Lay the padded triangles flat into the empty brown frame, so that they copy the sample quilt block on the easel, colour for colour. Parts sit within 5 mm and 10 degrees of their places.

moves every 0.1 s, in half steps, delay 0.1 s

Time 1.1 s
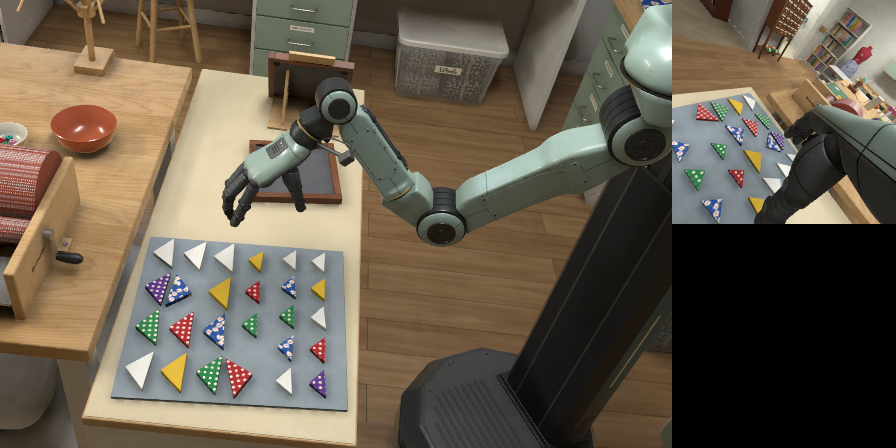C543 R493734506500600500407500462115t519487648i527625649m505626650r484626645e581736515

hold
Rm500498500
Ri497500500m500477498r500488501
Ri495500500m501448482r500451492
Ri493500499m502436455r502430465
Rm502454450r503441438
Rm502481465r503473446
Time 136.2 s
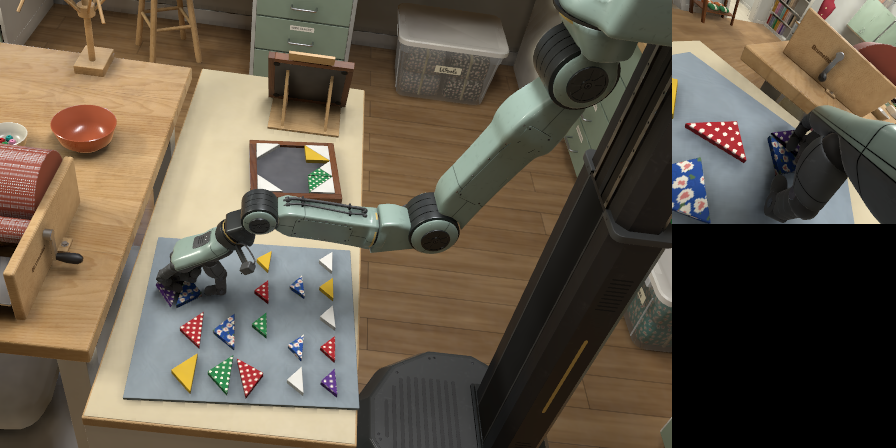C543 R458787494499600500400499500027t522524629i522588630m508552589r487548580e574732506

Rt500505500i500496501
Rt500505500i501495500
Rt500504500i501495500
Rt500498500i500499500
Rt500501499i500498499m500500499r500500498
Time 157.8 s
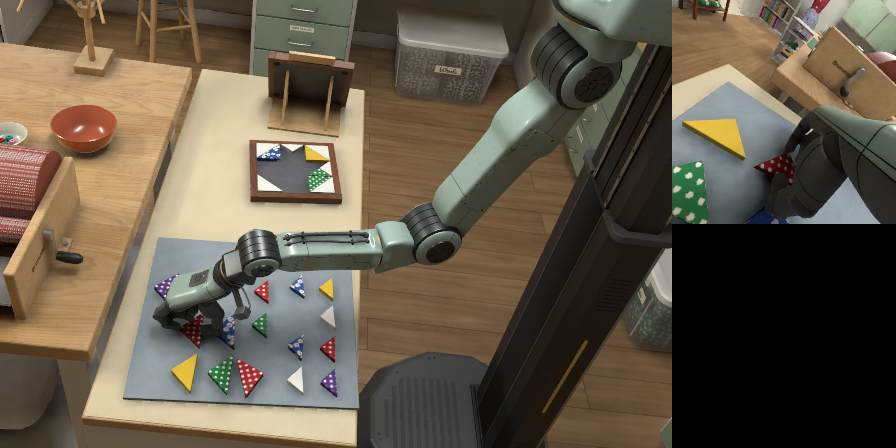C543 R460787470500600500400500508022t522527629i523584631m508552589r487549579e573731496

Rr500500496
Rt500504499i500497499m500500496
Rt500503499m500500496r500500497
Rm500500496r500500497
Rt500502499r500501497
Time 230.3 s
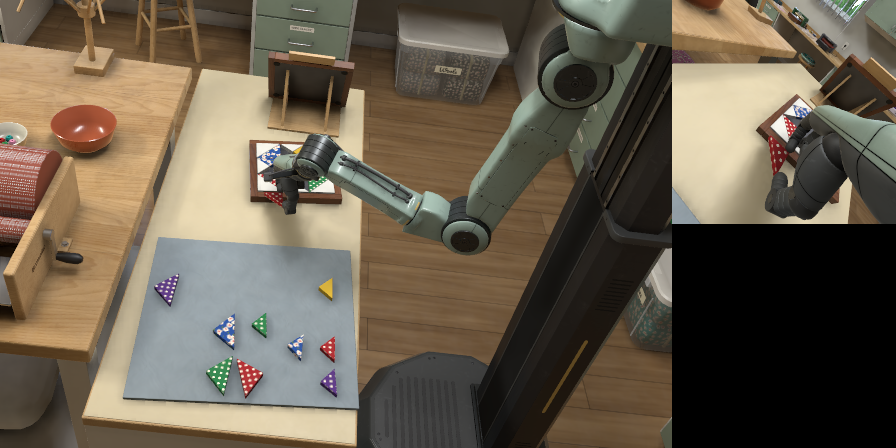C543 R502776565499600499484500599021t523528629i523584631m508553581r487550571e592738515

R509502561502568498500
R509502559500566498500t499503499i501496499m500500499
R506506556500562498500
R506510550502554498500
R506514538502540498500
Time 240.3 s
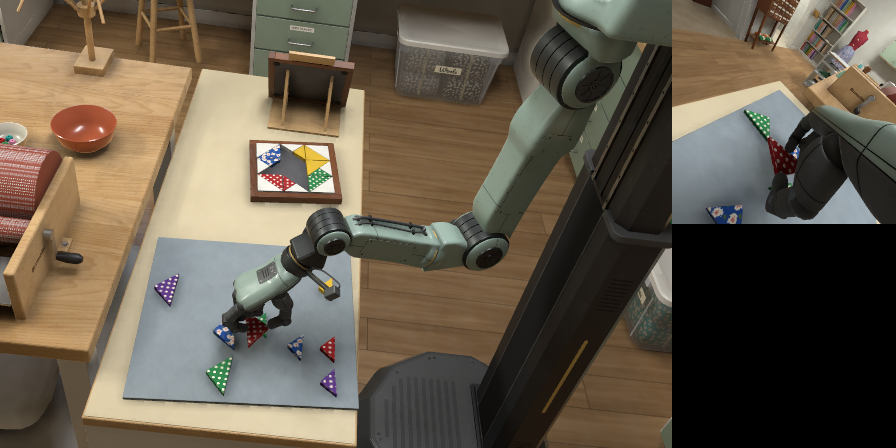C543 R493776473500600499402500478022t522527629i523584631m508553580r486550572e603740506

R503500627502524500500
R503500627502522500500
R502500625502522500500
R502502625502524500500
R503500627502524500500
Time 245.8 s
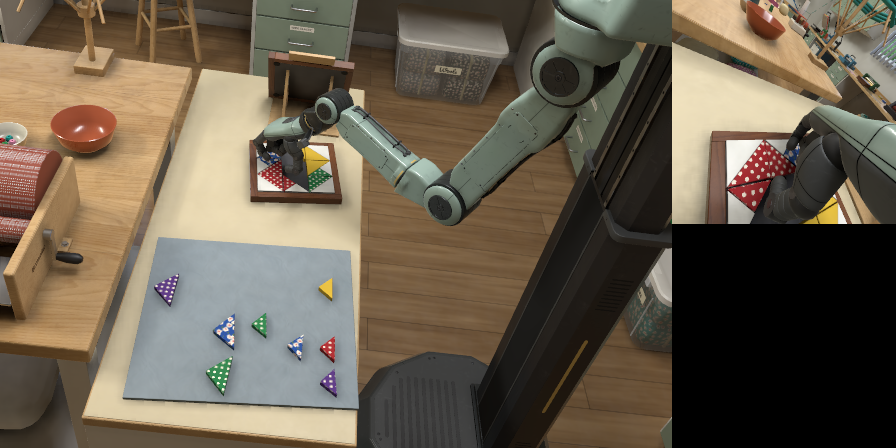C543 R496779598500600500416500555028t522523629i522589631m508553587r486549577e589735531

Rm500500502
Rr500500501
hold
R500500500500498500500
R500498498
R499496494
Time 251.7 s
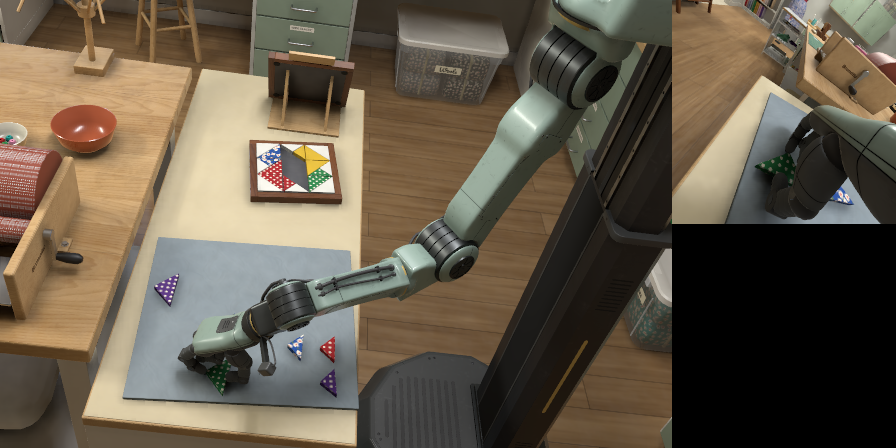C543 R476787444500600500402500520022t522527629i522584631m508553580r487549572e580732487

R500472502
R500460504500502500500
R504458516500508500500
R508464533500514500500
R515480563500526500500
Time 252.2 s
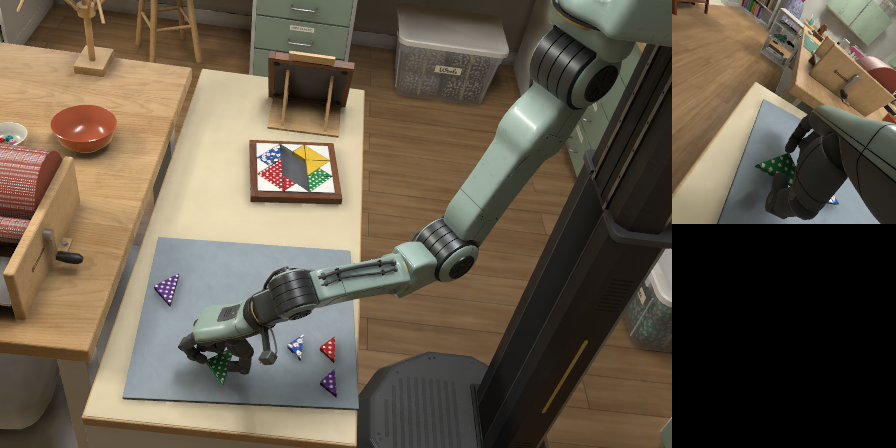C543 R476778447500600500403500524022t522527629i522584631m508553580r487550571e581732488

R521494590500536500500
R525498608500544500500
R528500618502550498500
R530502621502552498500
R528502622502552500500
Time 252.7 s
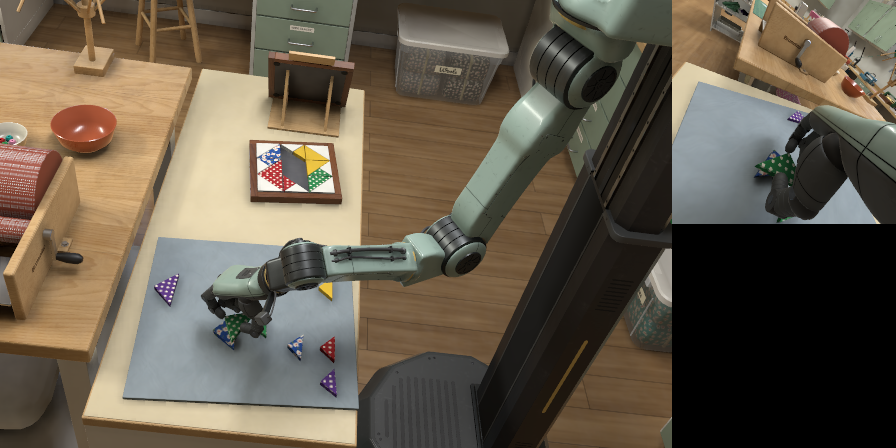C543 R483776474500600499420500559022t522527629i522584631m508553580r487550571e587736496

R528502622502550500500
R528500622502550498500
R530500623502552498500
R528500622504552498500
R528502622504552498500
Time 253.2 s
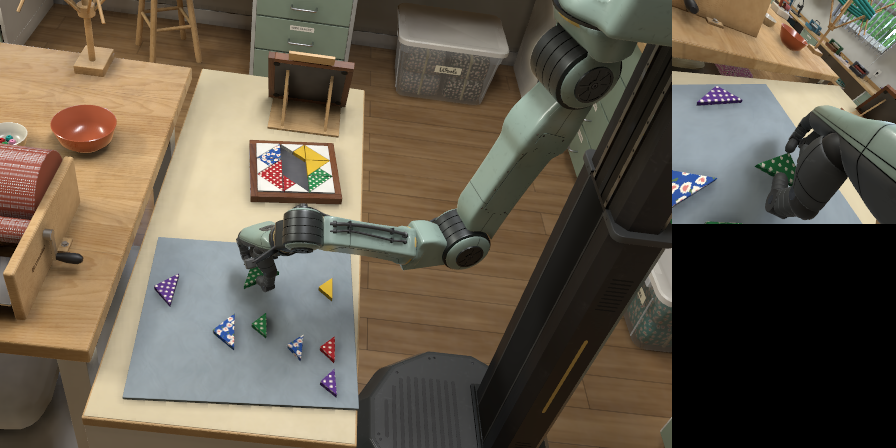C543 R491776508500600499457501590022t522527629i522584631m508553580r487550571e590737503

R528500622502552500500
R528500624502552500500
R528500624502552498500
R528500622502552498500
R528500622504550500500
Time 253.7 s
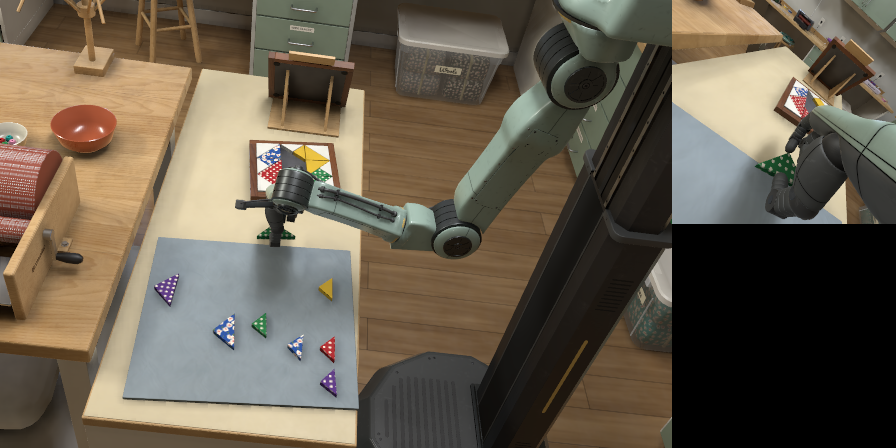C543 R499776542500600498505502600022t522528629i522584631m508553580r487550571e585736510

R528500622504550500500
R530500623502552498500
R528500624502552498500
R528504620502550500500
R524510606502544500500
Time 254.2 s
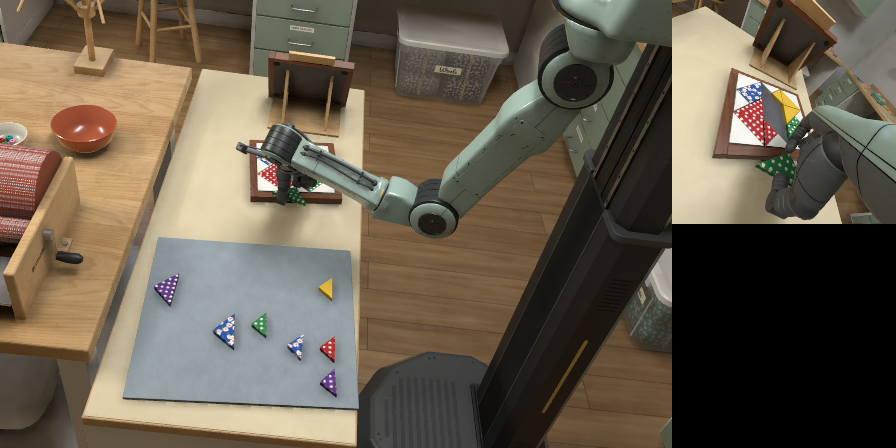C543 R507776575500600499551501586022t522528629i522584631m508553580r487550571e575731523

R520512588502536498500
R513514559502524500500
R508514533502514500500
R504510514
R500504504502502500500
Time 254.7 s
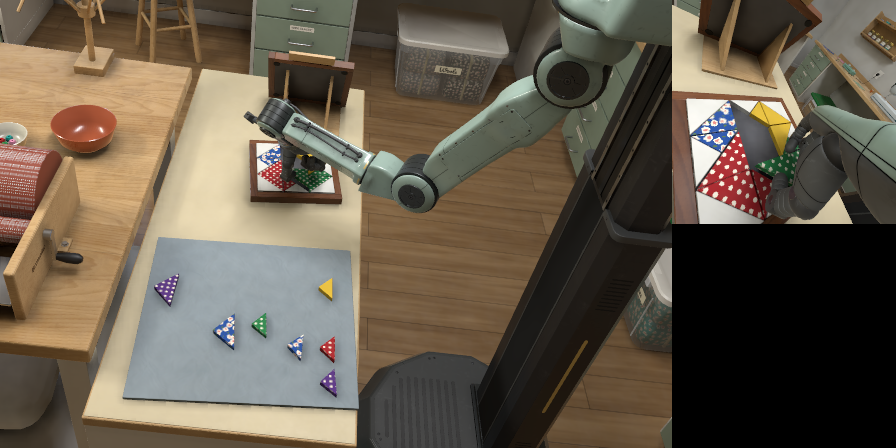C543 R511780593500600499571501570022t522528629i522584631m508553580r487550571e569727531

Rt500501500i501497499r500500501
Rm500500501
Rr500499502
hold
hold
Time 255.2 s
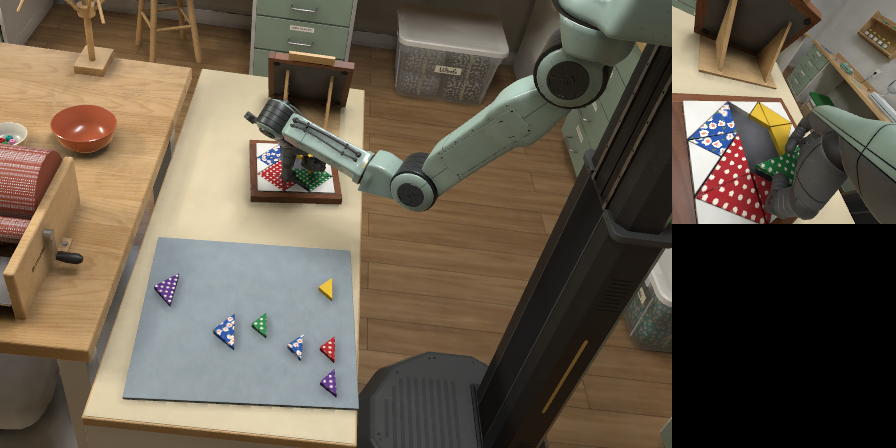C543 R511781593500600500571500570022t522527629i523584631m508553581r487549573e569727531

R500504498500496500500
R500506498500494500500
R500508500
R500510500
R500512500
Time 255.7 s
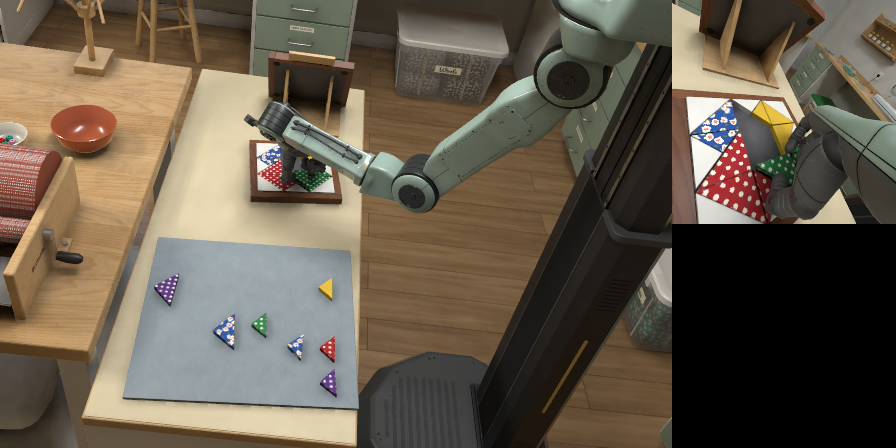C543 R511782593500600500569500572022t522527629i523584631m508553581r487549573e570728530

R500510500
R500504498
R502502496
R502500496
R502500498
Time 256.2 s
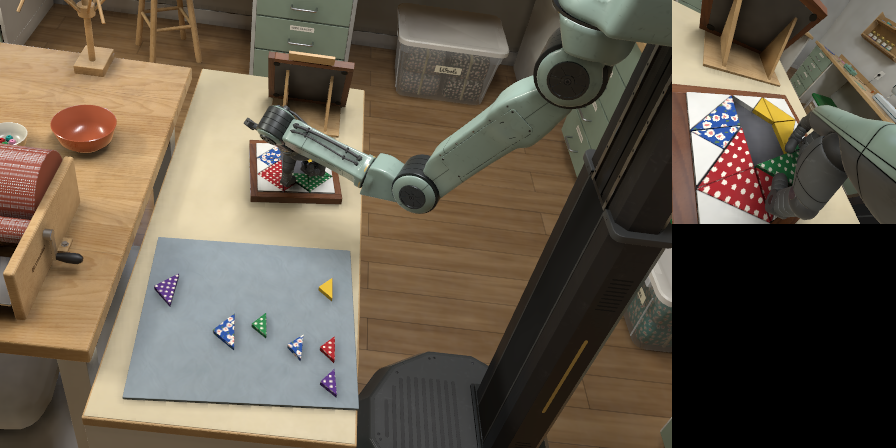C543 R511784592500600500569500572022t522527629i523584631m508553581r487549573e570728530

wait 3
Ri500499499
Rt499500500i500499500
Rt500499500i500501500
hold
Rt500498500i500502500
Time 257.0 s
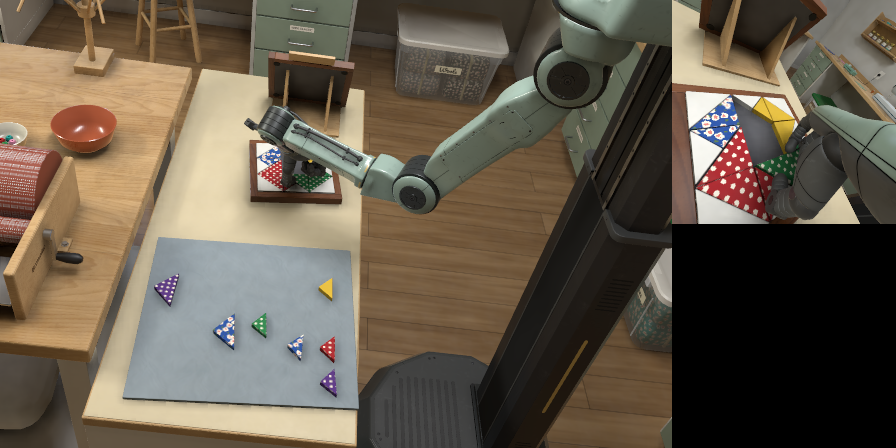C543 R511784592500600500569500572023t522527629i523585631m508553581r487549573e570728530

Rt500496500i499504500m500500504r500499503
Rt500497500m500500506r500499505
Rm500500506r500500505
Rm500500504
Rr500500502
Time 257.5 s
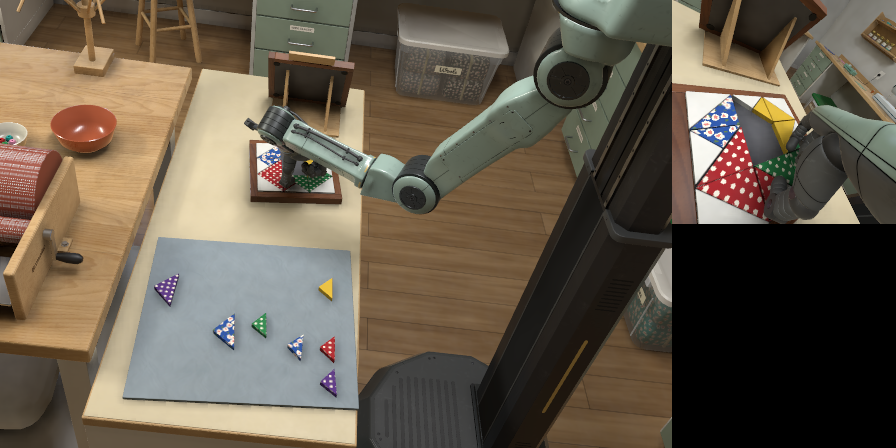C543 R511784592500600500569500572028t522523629i522589631m508552588r487549578e570728530

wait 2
R500496498
R500490496500498500500
R496478486500492500500
R493472471500482498500
R483472440498466498500m500500501
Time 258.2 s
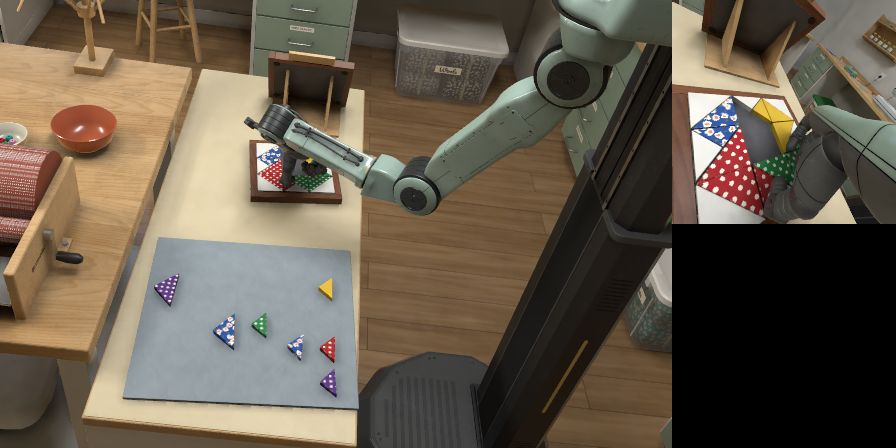C543 R510780590500600500566500575028t522523629i522589631m508552589r487548579e572729528

R474476410498452496500
R469486391497442494500
R466496383497438494500
R466500383497436494500
R466500383497436494500
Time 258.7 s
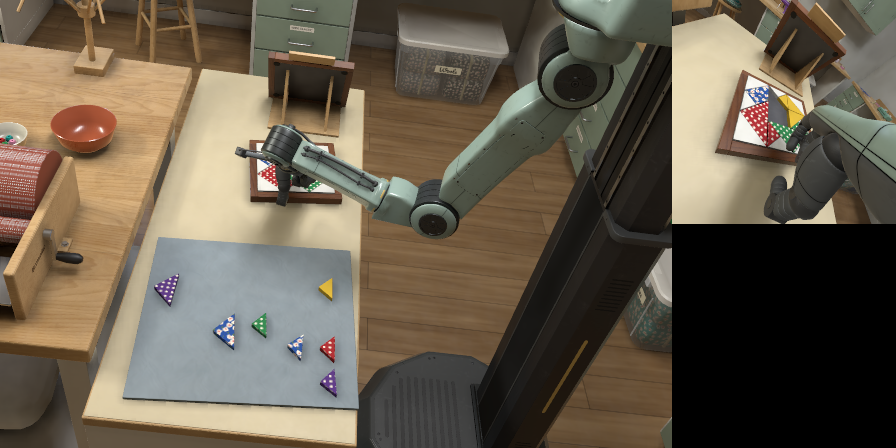C543 R503776563505600500521499598028t522523629i522589631m508552590r487548579e582735514

R466502381498436496500
R466502379500434496500
R466502379499434494500
R466500379499436494500
R466502379500436496500
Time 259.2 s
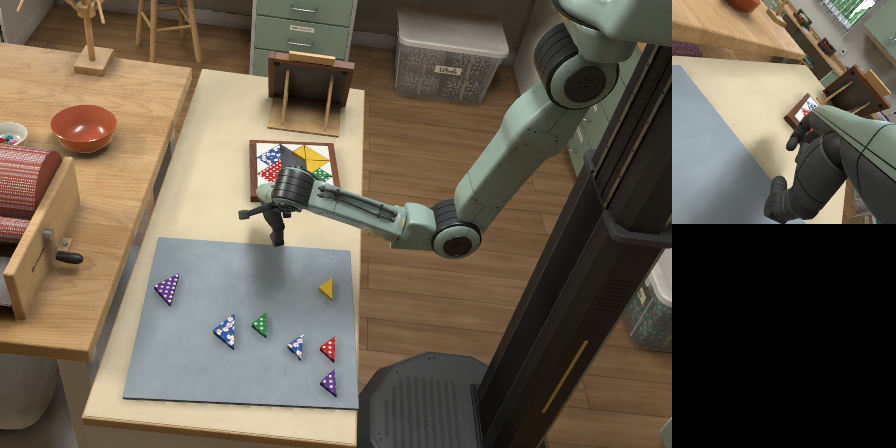C543 R494776530510599505460499592028t522523629i522589631m508552590r487548579e588737506

R466502379502434496500
R466500381502434498500
R466500379502436498500
R466502379502436498500
R468506379502434498500
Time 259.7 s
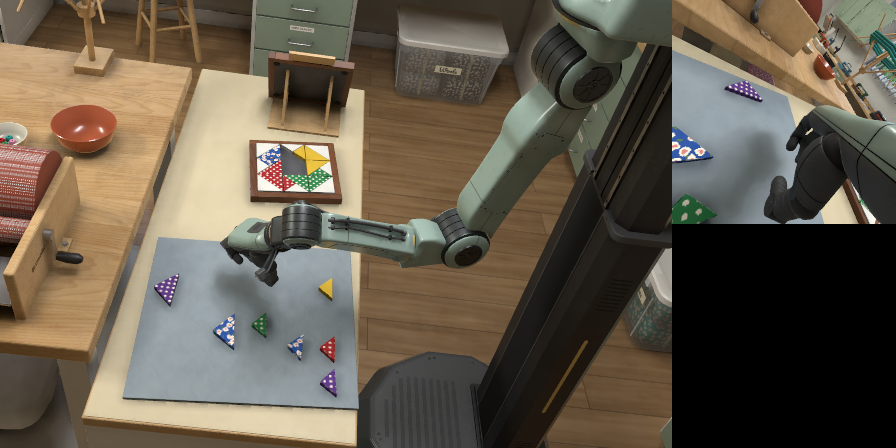C543 R485776497509598515414500551028t522523629i522589631m508552590r487548579e589737500

R471514387502438498500
R474520398502446500500
R479524426500460500500
R487522457498476500500
R494516481
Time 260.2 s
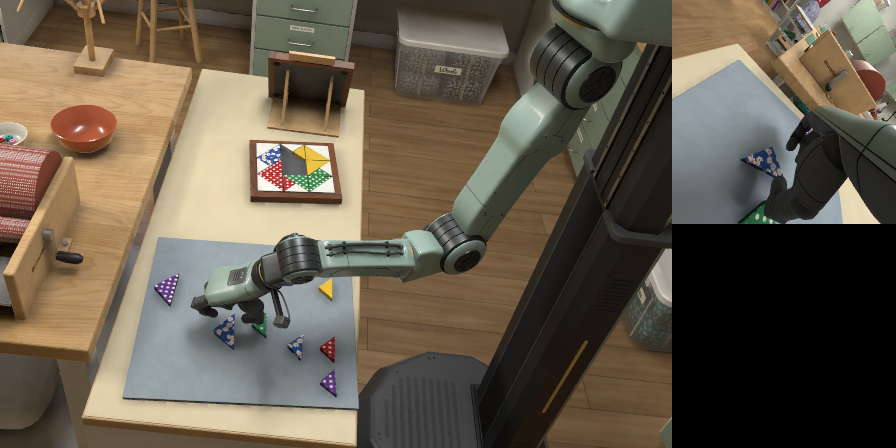C543 R478781471502598522400501505028t522523629i522589631m508552590r487548579e586735496

R497508494498496502500
R500504500
hold
hold
R494512503
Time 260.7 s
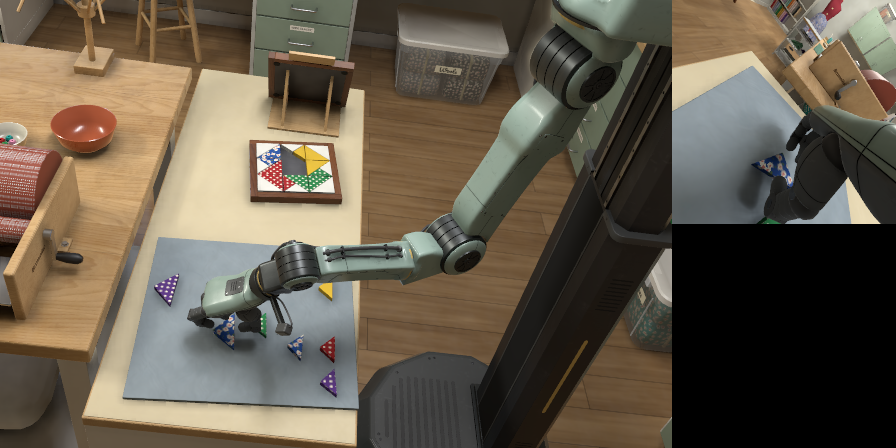C543 R478782470500598521400500502028t522523629i522589631m508552590r487548579e586736496

R490522503
R492520501
R496516500
R500508500
hold
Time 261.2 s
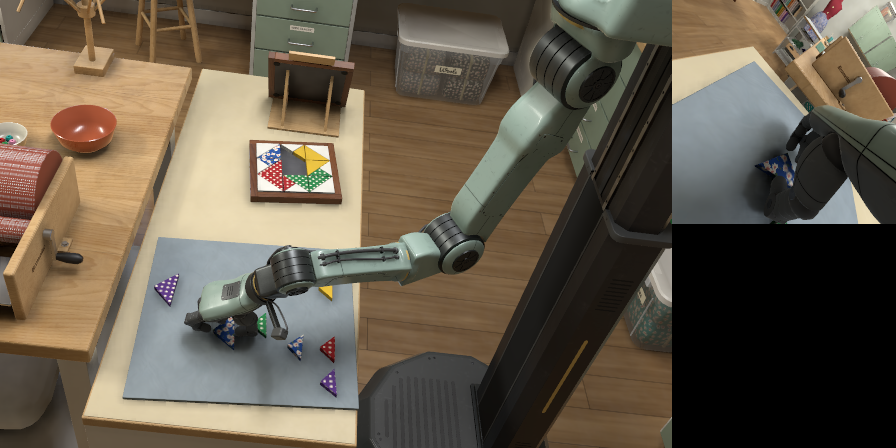C543 R476787470500598521400500502028t522523629i522589631m508552590r487548579e585735496

hold
R500500500t500501500i500498500
Rt500504500i501495500
Rt500506500i501495500
Ri501495500
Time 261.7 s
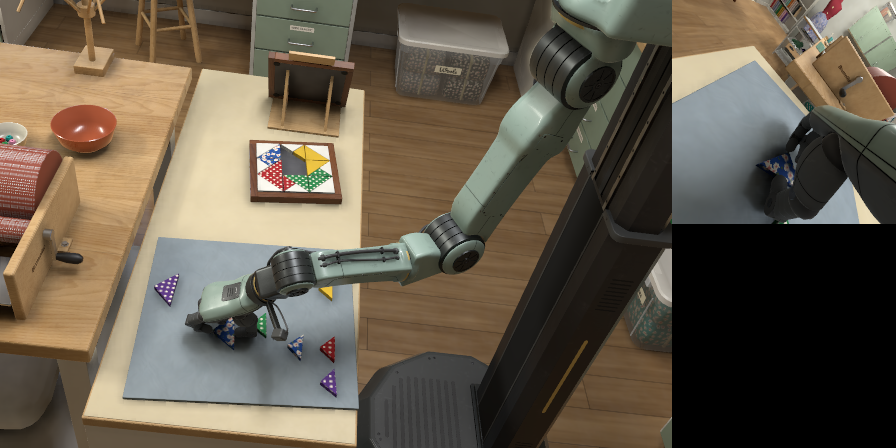C543 R476787470500598521400500502023t522526629i523585631m508552590r487548579e585735496

Rt500500499i500499499
Rt500501499i500497499m500500498r500500499
Rt500502499m500499496r500500496
Rt500503499i500497499
Rm500500496r500500496
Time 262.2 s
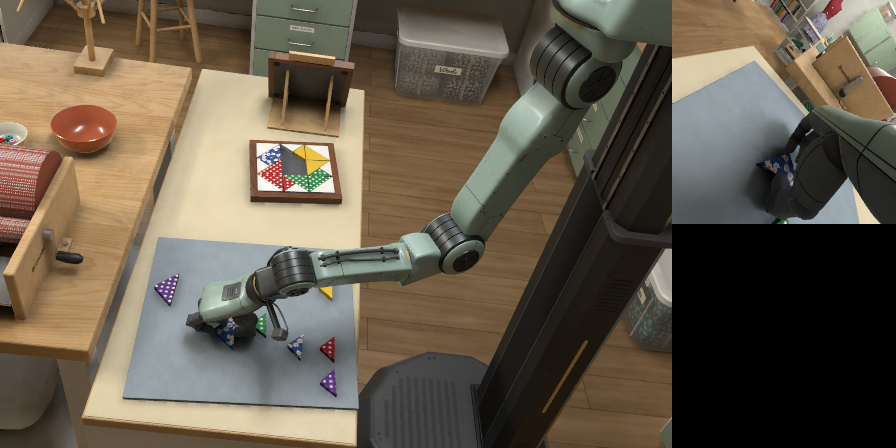C543 R476787470500598521400500502022t522527629i523584630m508552586r487548576e585735496

Rt500503499i500496499m500500496r500500497
Rm500500496r500501497
Rm500500497
R500500500
R500496500m500501498r500501499
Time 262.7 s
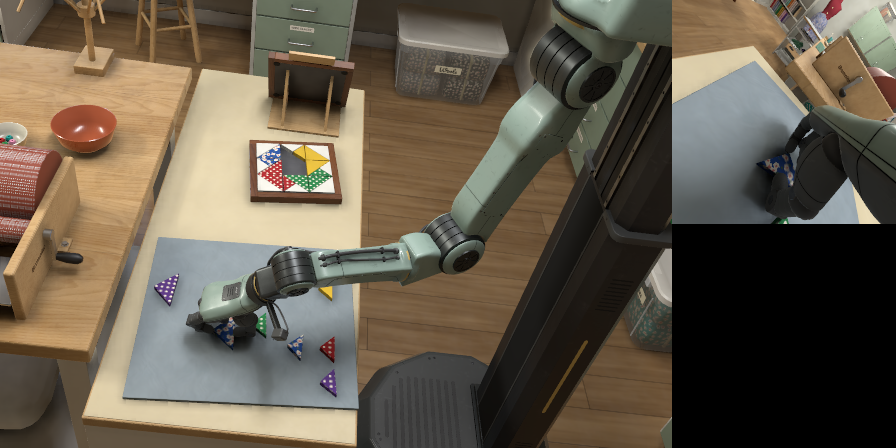C543 R476787470500598521400500502022t522527629i522584631m508552581r487549572e585735496

R500486500
R500472500
R500460504
R502458518500498500500
R506466534500496498500
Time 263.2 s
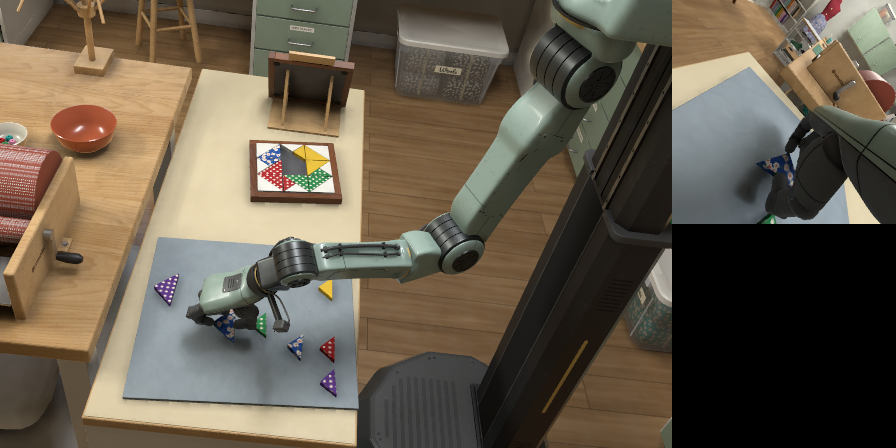C543 R476779472500598521400499501022t522527629i522584631m508553580r487550572e585735497

R511480561500490498500
R516492587500486500500
R518498605500484500500
R521500614500482500500
R522500618500482500500
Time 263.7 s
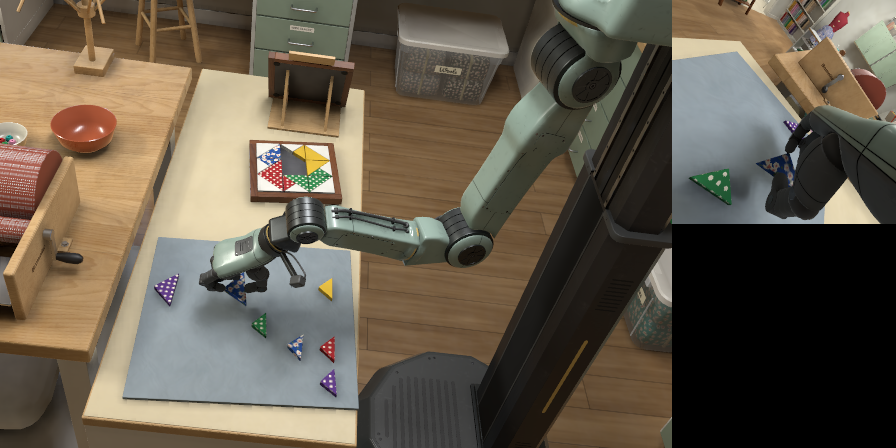C543 R481776496497598520401500488022t522527629i522584631m508553580r487550572e594738506

R522502616500482500500
R522502616502482500500
R522500618502482500500
R522500618502482500500
R522500616502482500500
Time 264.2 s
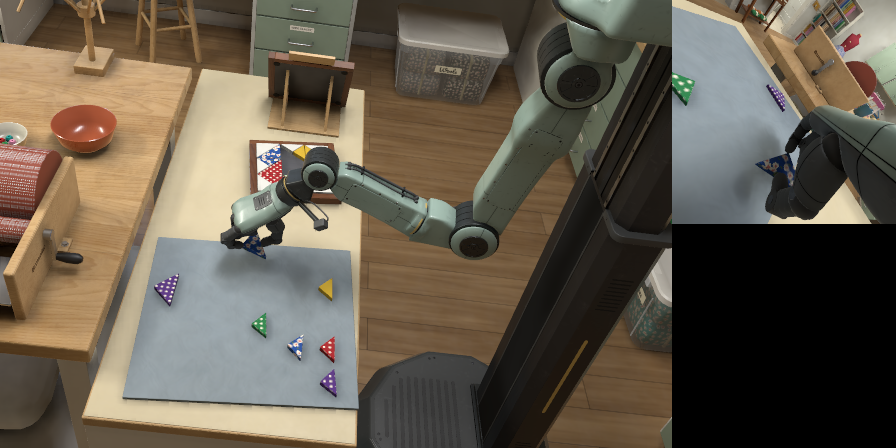C543 R486776529493598519405499470022t522528629i522584631m508553580r487550572e599739513

R520500617502482500500
R520500619502482498500
R520500619500482498500
R522500618500482498500
R522500616502482500500
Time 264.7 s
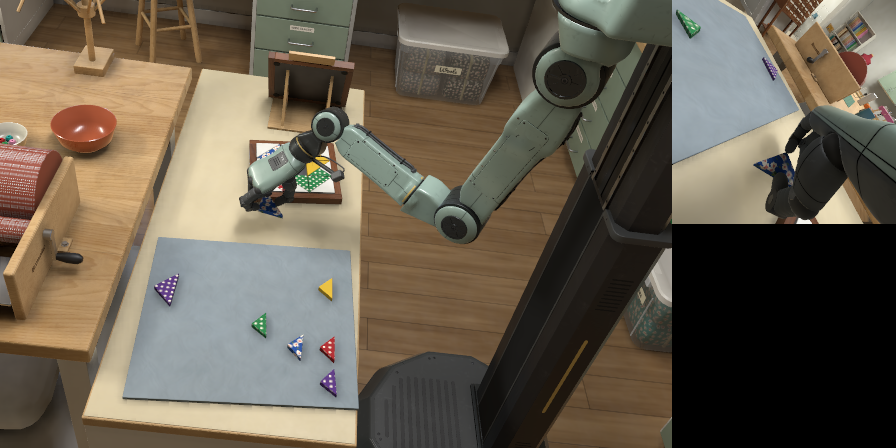C543 R492776562490598517412499453022t522528629i523584631m508553580r487550572e592737524

R522500616502482500500
R522500618502482498500
R520500617502482498500
R519502615502482498500
R521502614500484500500
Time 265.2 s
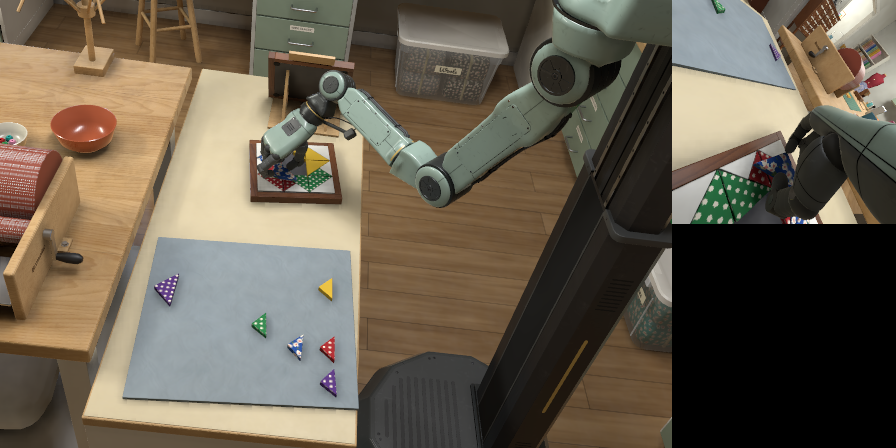C543 R497777594487598516422500438022t522528629i522584631m508553580r487550572e583729545

R518506601500486500500
R516512583502488500500
R510514555502492500500
R505512530502496498500
R501508512502498498500
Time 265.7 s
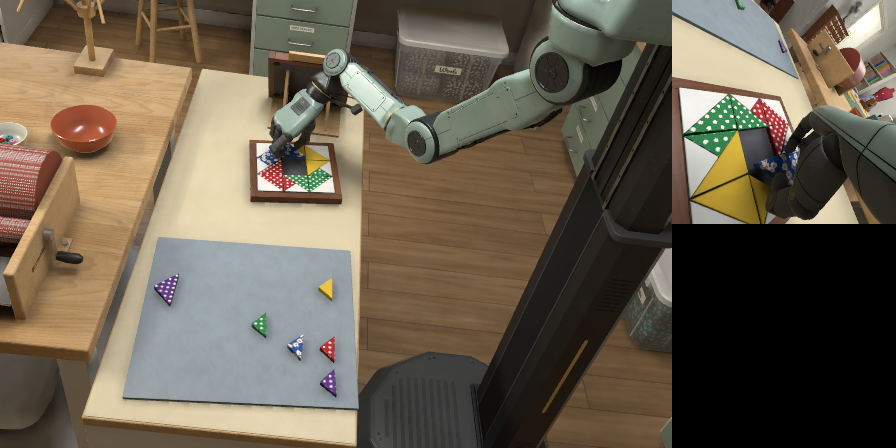C543 R501780614485598514429499430022t522528629i523584631m508553580r487550572e578718561

R500504504i501496499
Rm500500501
Rm500500502r500500501
hold
hold
R496502498496500496500
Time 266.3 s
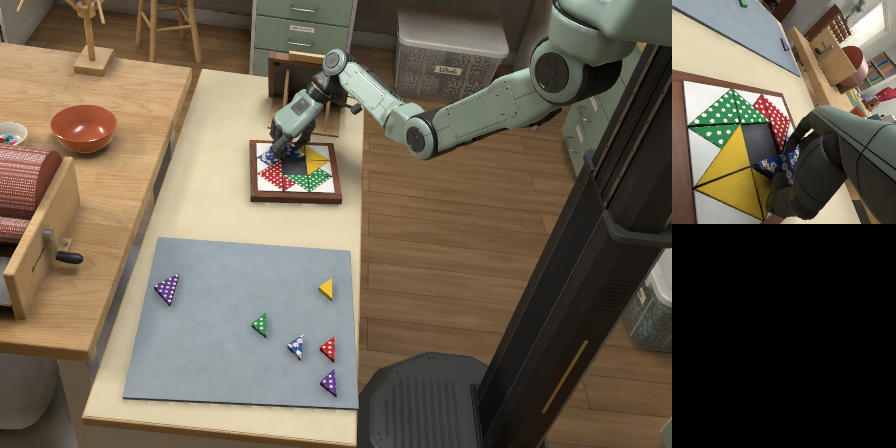C543 R501780615486598515429500430022t522528629i523584631m508553582r487550572e577717562

R492506499491500491500
R494508501
R498508500
R502508500
R502508500
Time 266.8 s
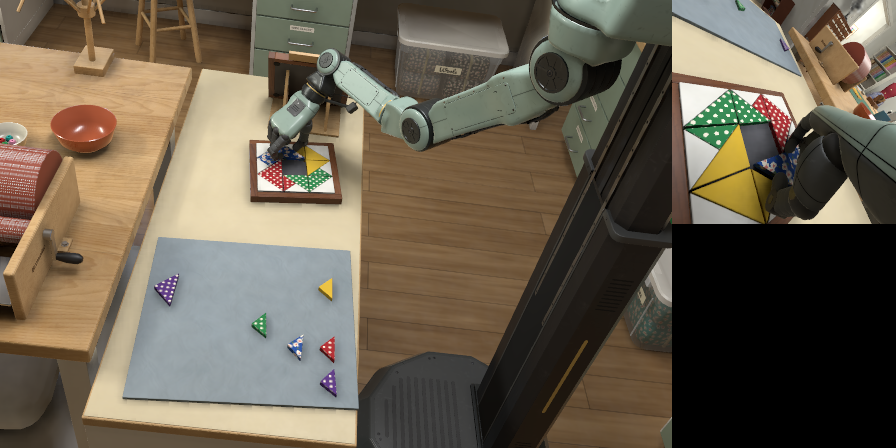C543 R500783614490599511429500430022t522528629i523584631m508553582r487550572e575714565

R500506502
R498502504
R500498504500498500500
hold
R500500500
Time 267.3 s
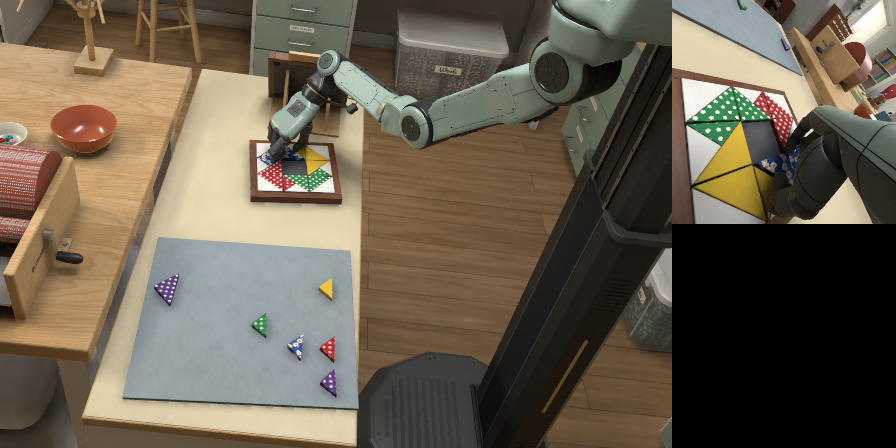C543 R500783615489599511429500429022t522528629i523584631m508553582r487550572e574713565

hold
R500500500
hold
Rt500501500i500497499
Ri500499500
Rt500499500i500501500
hold
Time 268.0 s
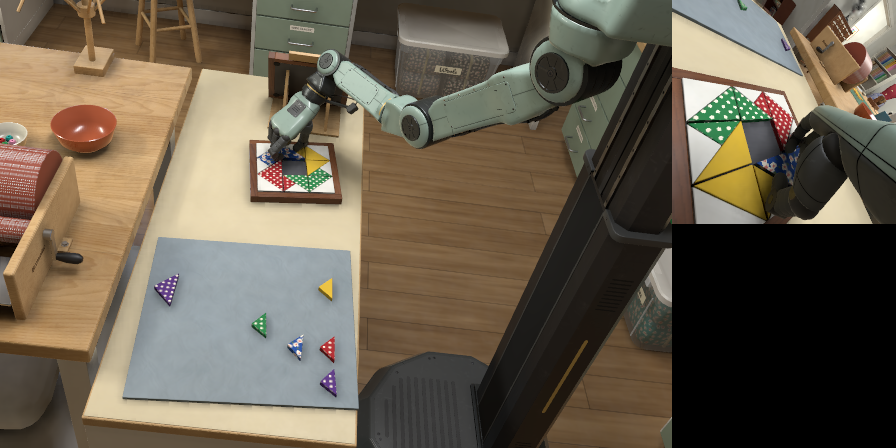C543 R500783615489599511429500429022t522528629i523584631m508553582r487550572e574713566

Rt500498500i500502500
Rt500496500i500505500m500500503r500499503
Ri499504500m500500505r500499505
Rm500500506r500499505
hold
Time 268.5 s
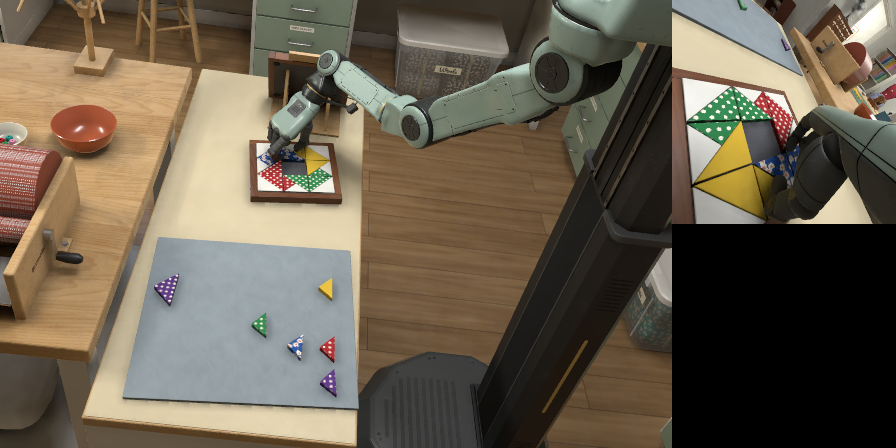C543 R500783615489599511429500429028t522523629i522588631m508553585r487549576e574713566

Rm500500503r500499502
hold
Rr500500501
hold
Rr500500501
R500496500
R500490498
R502480484
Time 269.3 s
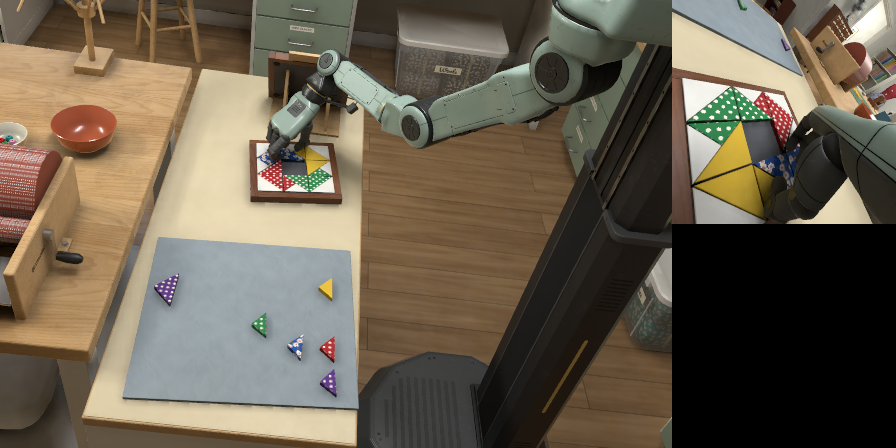C543 R500783615489599511429500429029t522523629i522589631m508553589r487548580e574713565

R506474467498498498500
R512474444
R514480426
R518488409498498498500
R520492393496496496500
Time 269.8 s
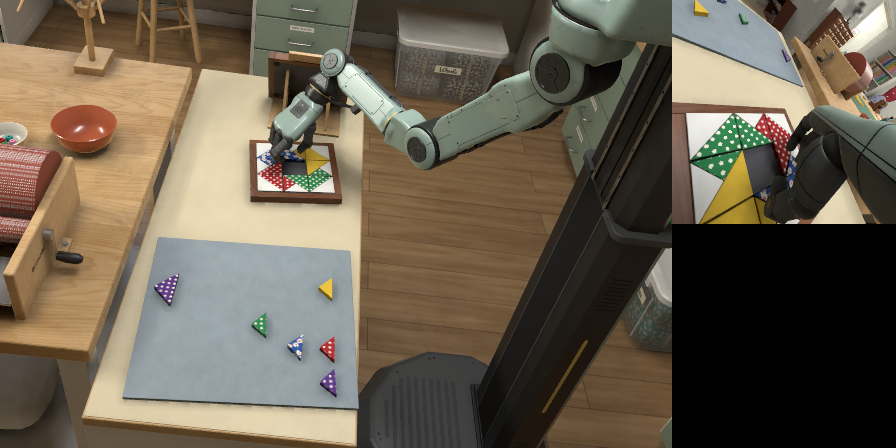C543 R503777601490599510430500429029t522523629i522589631m508553589r487548580e581725551

R522498381
R524502374496498496500
R523502370496496496500
R523500370496496496500
R523502372496496496500
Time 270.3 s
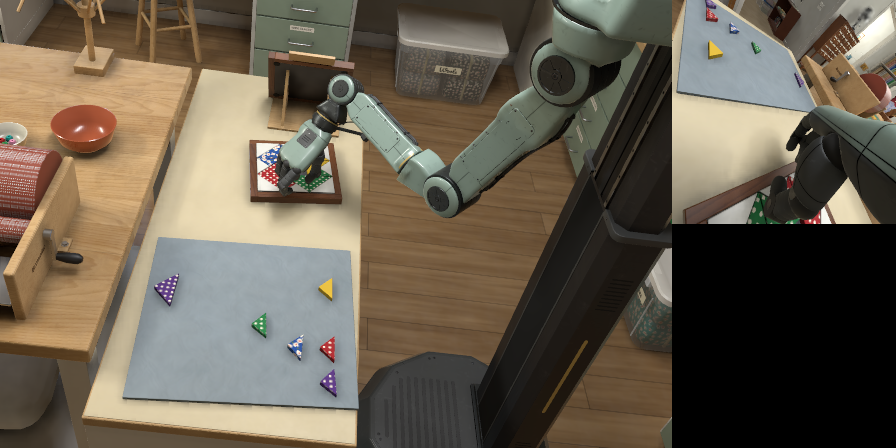C543 R510776567492599508432500427029t522523629i522589631m508553589r487548580e593736529

R523502372496496496500
R525502370496496496500
R525502372
R523500372494498499500
R523500372494496497500
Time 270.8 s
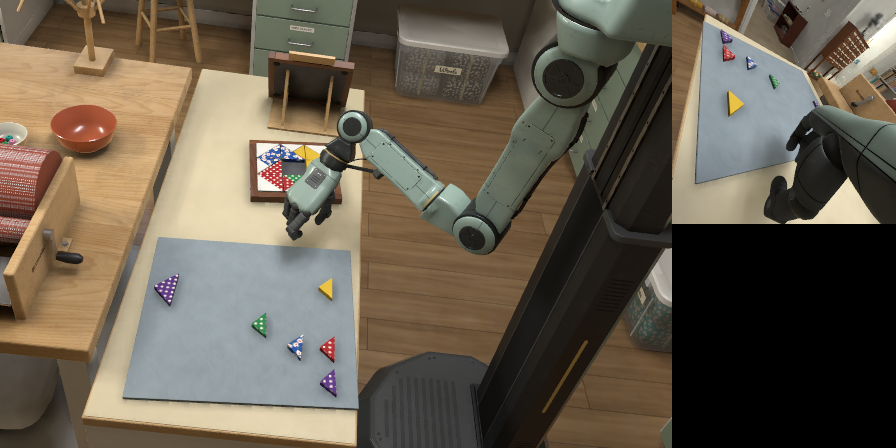C543 R517776532495600506434501425029t522523629i522589631m508553589r487548580e609740512

R523502372496496496500
R523502372496496498500
R524500376494496499500
R522502381
R521506387496498498500
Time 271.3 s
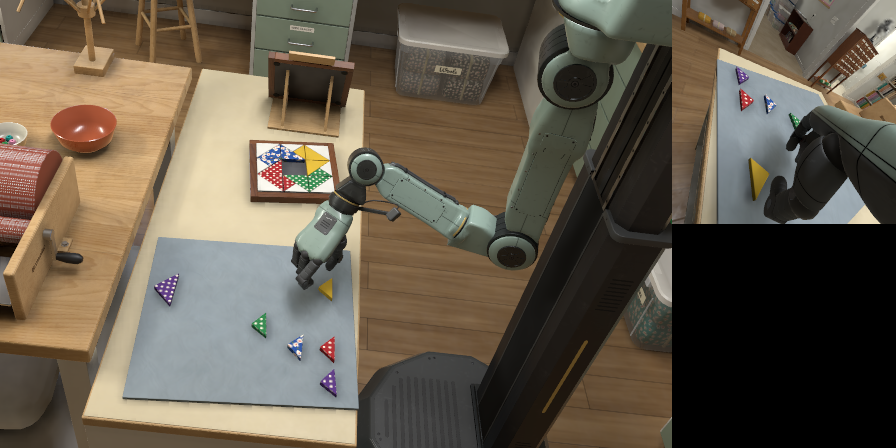C543 R524776497498600503437501423029t522523629i522589631m508553589r487548580e623740508

R519514389496498496500
R518522395494498499500
R515526422
R509522455496498500500
R504516479
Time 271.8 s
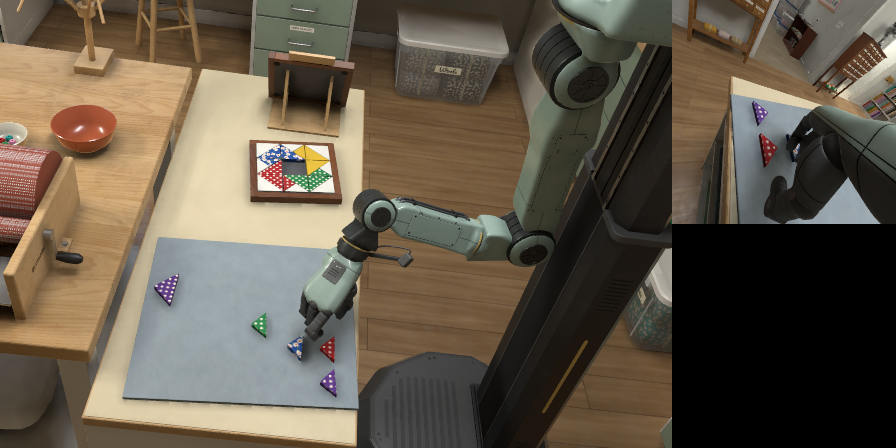C543 R529781471500600501438501422029t522523629i522589631m508553589r487548580e627740511

R499510494
hold
hold
hold
R497510494
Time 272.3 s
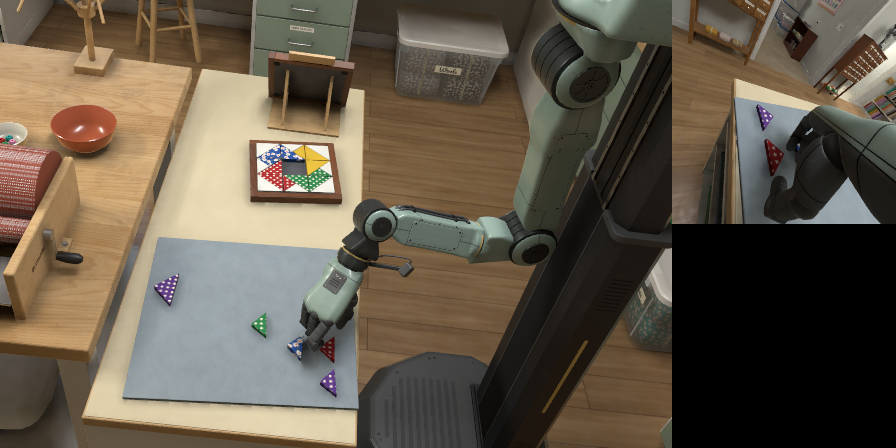C543 R529783470500600500438500421029t522523629i522589631m508553589r487548580e627740511

R495520491
R497520494
R500516498
hold
R500502500
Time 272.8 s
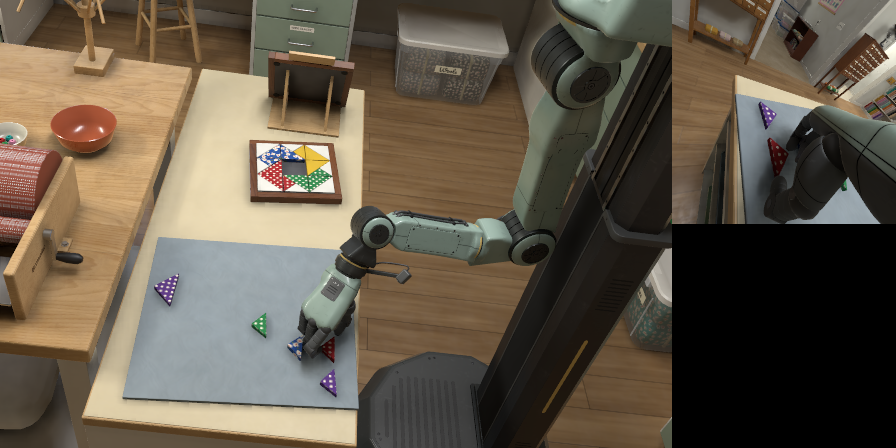C543 R528787468500600500438500421029t522523629i522589631m508553589r487548580e627740511

hold
Rt500503500i501496500
Rt500504500i501494500
Rt500504500
Rt500504500i501494500
Rt500501499i500498499
Rt500502499i500497498m500500497r500500497
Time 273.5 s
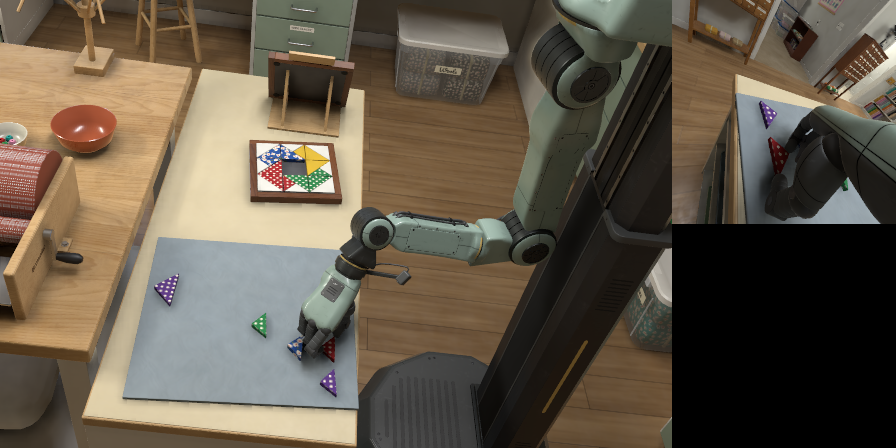C543 R528787468500600500438500421023t522526629i523583632m508553589r487548580e627740511

Rm500500496r500500496
Rt500504499i500496499
Rt500503499m500500496r500500496
Rm500500496
Rm500500496r500501497
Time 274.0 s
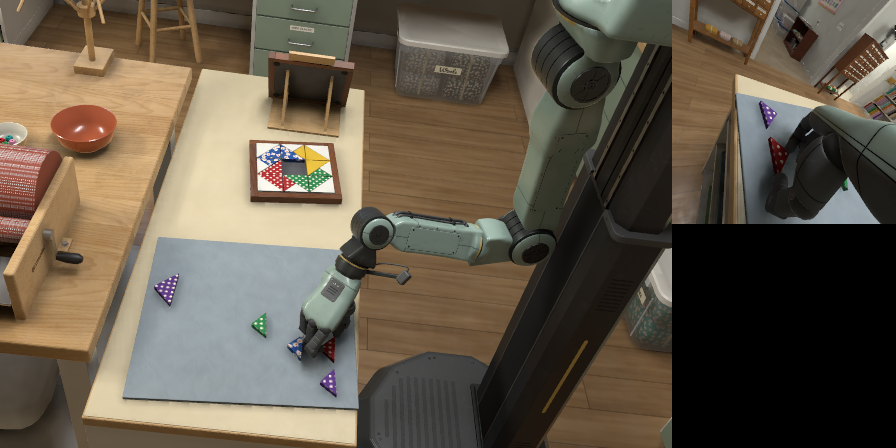C543 R528787468500600500438500421022t522527629i522584631m508553584r487548574e627740511

R500498500
R500494500
R500482500m500500499r500501498
R500468502
R495464509500504500500
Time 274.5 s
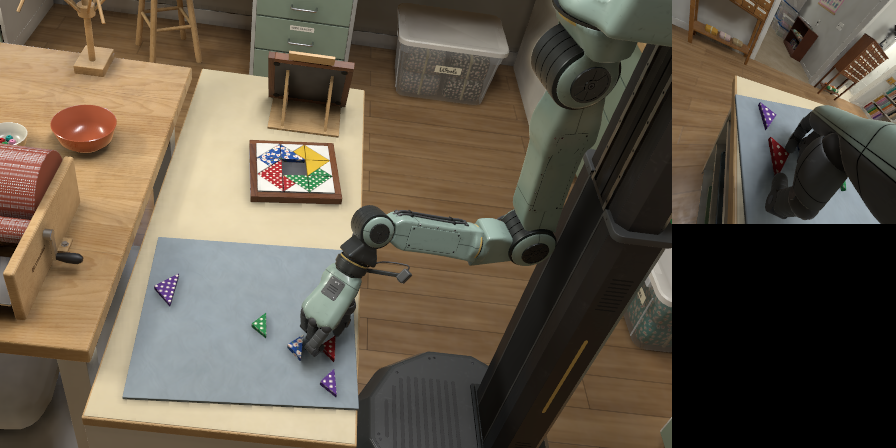C543 R528784468500600500438500421022t522527629i522584631m508553581r487550571e627740511

R490466519500512500500
R484472536500524500500
R474484557500540502500
R469492576500552502500
R468496588502558502500
